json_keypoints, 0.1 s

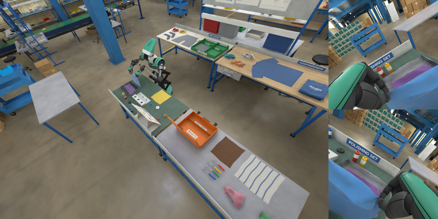R 505 -106 201, 24 19 -95, 97 6 25, 0, tips 16 45 122, 16 59 124, 7 45 63, -10 43 56, -22 42 51. L 511 102 237, 26 -19 -95, -96 7 -28, 0, tips 15 -36 124, 17 -49 124, 7 -45 63, -10 -43 56, -22 -42 51. Base. Camera 1298 1946 1656, -35 -53 -78, -74 66 -12
{"right": {"points": [476.7, -128.6, 315.6, 495.5, -106.5, 198.7, 514.8, -105.3, 203.8], "thumb": [15.9, 45.2, 121.6], "index": [15.9, 58.9, 123.7], "middle": [7.0, 44.6, 63.1], "ring": [-10.4, 42.5, 55.9], "little": [-21.8, 41.8, 51.1]}, "left": {"points": [479.3, 125.4, 350.2, 501.2, 102.7, 234.0, 520.3, 101.3, 239.6], "thumb": [15.0, -36.4, 124.2], "index": [17.3, -49.1, 124.2], "middle": [6.8, -44.8, 62.7], "ring": [-10.0, -43.2, 55.9], "little": [-21.8, -41.7, 50.7]}, "base": [0.0, 0.0, 0.000]}

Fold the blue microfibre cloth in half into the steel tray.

{"right": {"points": [469.2, -127.8, 297.6, 482.3, -105.5, 180.0, 501.9, -104.2, 184.1], "thumb": [17.0, 57.0, 116.5], "index": [18.0, 46.6, 119.3], "middle": [6.9, 44.7, 63.2], "ring": [-10.6, 42.8, 55.6], "little": [-21.3, 41.5, 51.3]}, "left": {"points": [471.9, 125.5, 334.1, 488.2, 102.8, 217.0, 507.6, 101.4, 221.7], "thumb": [17.0, -55.9, 116.9], "index": [20.0, -34.2, 117.0], "middle": [6.8, -44.8, 62.6], "ring": [-10.2, -43.5, 55.7], "little": [-21.4, -41.7, 50.7]}, "base": [0.0, -0.1, 0.000]}
